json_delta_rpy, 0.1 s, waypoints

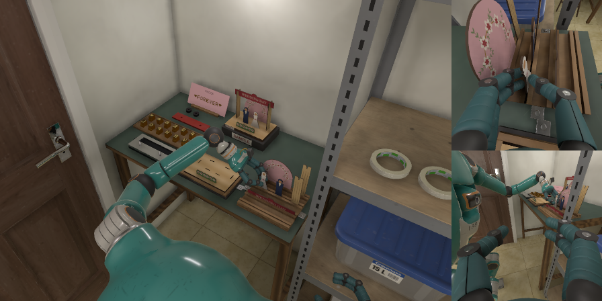R 299 -238 112, 26 96 -9, 97 -26 3, 60, tips 0 -39 145, 12 38 146, -12 38 146. L 592 116 46, 16 -76 -63, -99 -11 -11, 4, tips 0 11 145, 12 -10 147, -12 -11 147. Base. Camera -193 -252 951, 62 41 -66, 55 -83 0

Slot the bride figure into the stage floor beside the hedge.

{"right": {"position": {"x": 0.3, "y": -0.2, "z": 0.2}, "thumb": {"thumb_x": 0.0, "thumb_y": -0.3, "thumb_z": 0.0}, "index": {"index_x": 0.0, "index_y": 0.4, "index_z": 0.0}, "middle": {"middle_x": 0.0, "middle_y": 0.4, "middle_z": 0.0}}, "left": {"position": {"x": 0.0, "y": 0.0, "z": 5.1}, "rotation": {"roll": 0.5, "pitch": 0.2, "yaw": 0.1}, "grip": 0.00, "thumb": {"thumb_x": 0.0, "thumb_y": -2.2, "thumb_z": 0.3}, "index": {"index_x": 0.0, "index_y": 3.1, "index_z": -0.5}, "middle": {"middle_x": 0.0, "middle_y": 2.6, "middle_z": 0.2}}, "base": {"forward": 0.1, "left": -0.5, "turn_left": 0.0}}
